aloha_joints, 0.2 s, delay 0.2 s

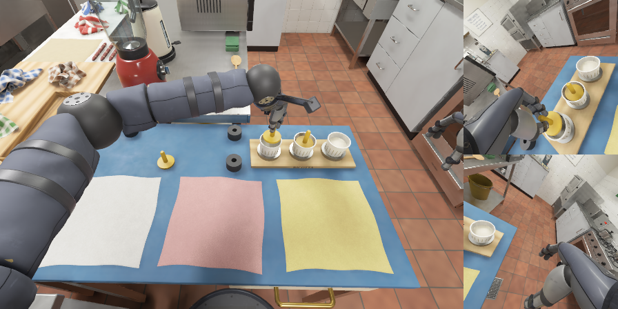R joints 43 99 -49 113 70 -52 41, 460 -501 1032, 0 0 -100, 96 -26 0, 86, tips 15 -4 125, 24 97 126, 6 97 125, -10 40 66, -21 39 60. L joints 81 5 -86 81 52 -67 53, 579 -123 990, 0 0 -100, -88 47 0, 6, tips 15 -36 125, 24 -56 125, 6 -57 125, -10 -42 56, -22 -42 51. Torso joints 732. Base. Head 0 52. Camera 125 -1 1437, 62 0 -79, 0 -100 0
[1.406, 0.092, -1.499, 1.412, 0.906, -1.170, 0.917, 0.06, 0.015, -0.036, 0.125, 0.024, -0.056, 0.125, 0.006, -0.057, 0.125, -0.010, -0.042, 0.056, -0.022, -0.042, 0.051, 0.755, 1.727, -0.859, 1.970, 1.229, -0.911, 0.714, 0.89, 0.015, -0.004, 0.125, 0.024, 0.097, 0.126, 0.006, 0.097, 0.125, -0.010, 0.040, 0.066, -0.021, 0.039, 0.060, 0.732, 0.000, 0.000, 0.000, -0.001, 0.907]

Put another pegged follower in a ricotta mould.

[1.379, 0.094, -1.512, 1.409, 0.879, -1.150, 0.925, 0.00, 0.014, -0.044, 0.122, 0.023, -0.052, 0.124, 0.006, -0.052, 0.123, -0.011, -0.042, 0.057, -0.021, -0.041, 0.051, 0.755, 1.727, -0.859, 1.969, 1.229, -0.910, 0.713, 0.89, 0.015, -0.004, 0.125, 0.024, 0.097, 0.125, 0.006, 0.097, 0.125, -0.010, 0.040, 0.065, -0.021, 0.039, 0.060, 0.732, 0.000, 0.000, 0.000, -0.001, 0.904]
